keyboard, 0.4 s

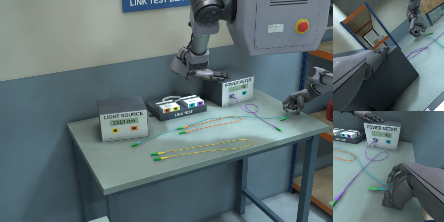R 545 767 1676, -42 87 -26, -38 10 92, 10, tips 16 29 108, 22 64 109, 5 43 74, -11 40 66, -27 38 59. L 213 714 1886, 40 91 11, -89 41 -20, 29, tips 56 -104 74, 30 -143 97, 5 -153 102, -20 -145 97, -44 -122 85. Base. Camera 789, -1 40 92, 100 3 0

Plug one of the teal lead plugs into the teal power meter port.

R> a26 f12 s16 e2 L> x15 ring 0 0 -2
